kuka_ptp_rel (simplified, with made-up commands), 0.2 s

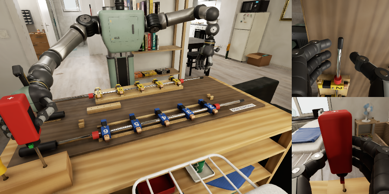R joints 51 42 -39 65 -6 -11 147, 891 -414 210, 100 4 -9, 4 -100 -2, 35, tips 0 -28 144, 23 24 146, 0 25 146, -23 25 146. L joints 129 71 -128 106 -83 15 -59, 461 434 110, 0 -7 -100, 100 -2 0, 34, tips 0 27 145, 23 -25 146, 0 -25 147, -23 -25 146. Torso joints 670. Base. Camera 1250 -247 424, -83 29 -47, 34 94 -2

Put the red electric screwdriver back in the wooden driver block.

R: PTP_REL {A1 -1.10, A2 -1.06, A3 -0.08, A4 -1.95, A5 1.41, A6 1.77, A7 -0.98}
R: GRIP(20.0)
L: PTP_REL {A1 -0.24, A2 -0.40, A3 -0.02, A4 -0.35, A5 0.18, A6 0.14, A7 0.01}
L: GRIP(33.9)
